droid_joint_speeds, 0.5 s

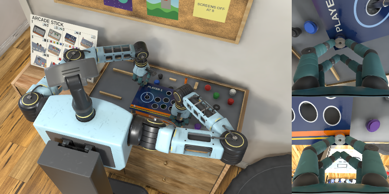R joints 44 93 -53 140 84 -82 142, 314 -309 88, 0 0 -100, -7 -100 0, 18, tips 18 -18 131, 19 16 131, -19 6 127, -19 -6 127. L joints 88 -4 -94 58 -90 85 -142, 509 -69 88, 0 0 -100, -91 41 0, 18, tips 19 16 131, 19 -18 131, -19 -6 127, -19 6 127. Torso joints 810. Base. Camera -392 -354 1227, 57 17 -81, 26 -96 -1

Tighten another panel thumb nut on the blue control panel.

[-0.01, -0.02, 0.01, 0.00, 0.00, -0.01, 0.10, 0.98, 0.000, 0.005, -0.002, 0.000, -0.007, -0.002, 0.000, -0.005, -0.002, 0.000, 0.005, -0.002, 0.00, -0.02, 0.00, -0.05, 0.01, 0.01, -0.12, 0.97, 0.000, 0.000, 0.000, 0.002, -0.003, 0.000, 0.000, 0.000, 0.000, 0.000, 0.000, 0.000, 0.000, 0.000, 0.000, 0.000]
